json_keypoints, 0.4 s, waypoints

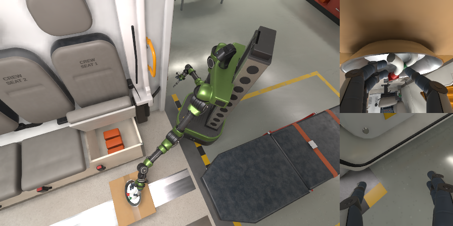R 437 -341 155, 51 14 -85, 15 -99 -8, 126, tips 0 -75 146, 12 74 147, -12 74 147. L 305 931 248, 28 55 -78, -77 62 16, 36, tips 0 26 145, 12 -28 146, -12 -24 146. Camera 99 941 1774, 13 -46 -88, -92 -39 7
{"right": {"points": [376.5, -357.8, 256.7, 426.4, -268.5, 160.3, 448.4, -412.5, 149.2], "thumb": [0.0, -74.9, 145.6], "index": [11.5, 73.6, 146.7], "middle": [-11.5, 73.6, 146.7]}, "left": {"points": [271.0, 864.3, 341.7, 283.7, 948.1, 252.3, 326.2, 913.6, 243.2], "thumb": [0.0, 26.4, 144.9], "index": [11.5, -28.4, 146.4], "middle": [-11.5, -24.0, 146.2]}}

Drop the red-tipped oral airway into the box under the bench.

{"right": {"points": [376.5, -357.8, 256.7, 426.4, -268.6, 160.3, 448.5, -412.6, 149.1]}, "left": {"points": [293.4, 840.5, 440.8, 318.6, 918.2, 350.6, 348.4, 891.1, 344.7], "thumb": [0.0, 19.4, 143.9], "index": [11.5, -22.3, 145.3], "middle": [-11.5, -18.0, 145.2]}}
